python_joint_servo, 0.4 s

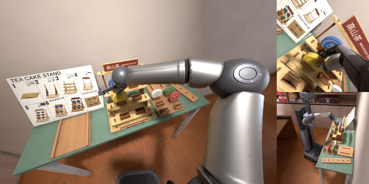R joints 134 20 63 105 -88 -55 69, 491 66 195, 1 1 -100, 96 28 1, 12, tips 13 26 104, 20 51 105, 5 51 105, -9 36 47. Torso joints 684. Base. Head -5 45. Camera 132 -8 559, 70 -6 -71, -9 -100 0
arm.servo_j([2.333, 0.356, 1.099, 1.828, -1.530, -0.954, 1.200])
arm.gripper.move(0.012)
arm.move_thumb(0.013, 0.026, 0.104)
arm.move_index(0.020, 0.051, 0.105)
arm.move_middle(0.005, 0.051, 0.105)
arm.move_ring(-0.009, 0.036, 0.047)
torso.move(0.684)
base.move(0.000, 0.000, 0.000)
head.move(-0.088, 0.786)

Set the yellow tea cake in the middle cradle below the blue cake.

arm.servo_j([2.331, 0.355, 1.097, 1.825, -1.529, -0.952, 1.197])
arm.gripper.move(0.011)
arm.move_ring(-0.009, 0.035, 0.048)
head.move(-0.089, 0.786)
